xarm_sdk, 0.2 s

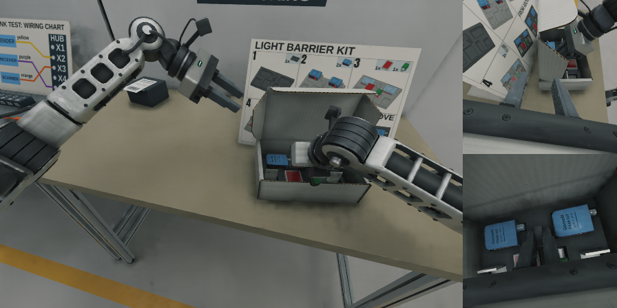R 508 -106 37, 58 7 -81, 12 -99 0, 11. L 537 77 185, 12 -81 -57, -98 1 -22, 40. Base. Head 10 42. Camera 122 15 393, 73 13 -67, 17 -98 0
right.set_servo_cartesian([508.2, -106.0, 37.4, 180.0, -36.0, 7.1])
right.set_gripper_position(89)
left.set_servo_cartesian([537.2, 76.7, 184.6, -159.3, -52.3, -107.1])
left.set_gripper_position(308)
base.move(0.0, 0.0, 0.0)
head.move(10.0, 42.0)

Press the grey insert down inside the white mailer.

right.set_servo_cartesian([509.7, -108.3, 39.4, 180.0, -36.1, 7.1])
right.set_gripper_position(1)
left.set_servo_cartesian([537.2, 76.6, 184.7, -159.3, -52.3, -107.1])
